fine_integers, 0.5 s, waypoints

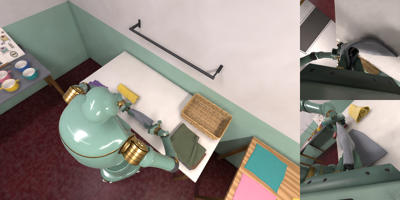R 336 -81 57, 0 92 -40, 91 -16 -39, 18. L 330 75 56, 0 -92 -40, 90 18 -40, 17. Base. Camera -58 -362 1288, 42 29 -86, 64 -76 6
33611,-8084,5690,-17283,-11070,-7229,1766,32976,7458,5639,11786,18936,-12363,1688,0,0,0

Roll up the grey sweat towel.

33305,-8342,6090,-18604,-7917,-5053,1285,32823,7329,6039,8815,21566,-13992,1160,2,4,0
